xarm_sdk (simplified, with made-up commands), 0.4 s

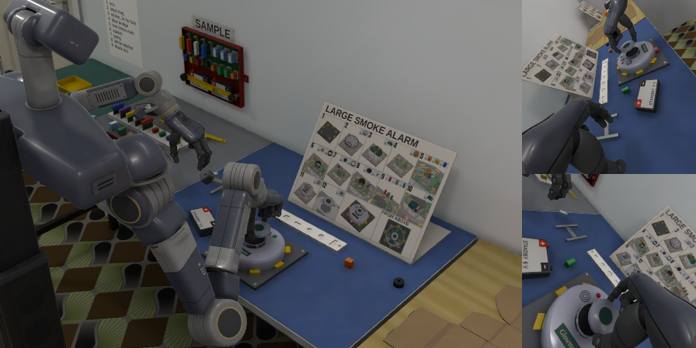R 420 -196 87, 1 0 -100, 95 32 1, 36, tips 15 9 125, 15 77 125, 7 45 63, -10 43 56, -22 42 51. L 478 121 112, 0 0 -100, -35 94 0, 60, tips 15 -9 124, 24 -84 126, 6 -85 126, -10 -40 66, -21 -39 59. Base. Camera -545 -1124 1070, 61 59 -53, 69 -73 -1
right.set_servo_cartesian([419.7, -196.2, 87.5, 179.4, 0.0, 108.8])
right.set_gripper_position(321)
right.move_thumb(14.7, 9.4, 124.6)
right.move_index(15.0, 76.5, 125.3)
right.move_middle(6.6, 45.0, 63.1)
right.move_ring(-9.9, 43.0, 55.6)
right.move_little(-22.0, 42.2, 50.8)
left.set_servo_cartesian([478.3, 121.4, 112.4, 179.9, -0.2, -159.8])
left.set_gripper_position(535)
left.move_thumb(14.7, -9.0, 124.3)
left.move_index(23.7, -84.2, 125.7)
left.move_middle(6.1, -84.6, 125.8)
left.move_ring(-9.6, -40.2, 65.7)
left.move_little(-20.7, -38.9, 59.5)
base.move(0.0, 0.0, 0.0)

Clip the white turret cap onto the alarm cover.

right.set_servo_cartesian([413.8, -187.3, 77.7, 179.5, -0.2, 108.9])
right.set_gripper_position(189)
right.move_thumb(15.8, 28.2, 122.7)
right.move_index(16.8, 59.4, 122.2)
right.move_ring(-10.1, 43.3, 55.5)
right.move_little(-21.6, 42.2, 50.7)
left.set_servo_cartesian([478.3, 121.5, 112.3, 179.9, -0.2, -159.8])
left.set_gripper_position(532)
left.move_thumb(15.0, -9.6, 124.0)
left.move_index(23.7, -84.4, 125.7)
left.move_middle(6.1, -84.7, 125.8)
left.move_little(-20.4, -38.9, 59.6)
